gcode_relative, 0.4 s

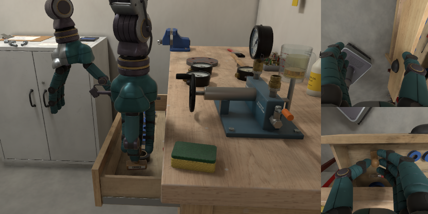R 594 -231 82, 0 0 -100, 71 70 0, 24, tips 0 -26 232, 37 20 234, 0 27 236, -37 20 234. L 635 150 111, 12 -11 -99, 69 -70 16, 202, tips 0 119 232, 37 -117 234, 0 -117 234, -37 -117 234. Camera 170 -800 515, 62 68 -39, 74 -67 1

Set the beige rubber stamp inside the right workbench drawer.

T1 G91 G1 X0.7 Y1.3 Z-14.5 A0.0 B0.0 C0.1 S8.5
T1 M100 (middle) 0.0 -1.0 -0.7
T2 G91 G1 X0.9 Y0.5 Z-66.2
